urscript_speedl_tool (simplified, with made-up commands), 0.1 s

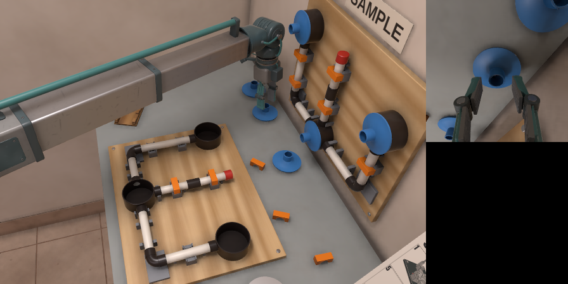R 176 756 911, 9 99 -8, 69 0 73, 42. Base. Camera 1662, 1 72 69, 100 -1 0

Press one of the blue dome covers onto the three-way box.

speedl(in_tool([0.003, 0.002, 0.041, 0.00, 0.00, 0.00]), a=5)
rq_move(143)
set_base([0.000, 0.000, 0.00])
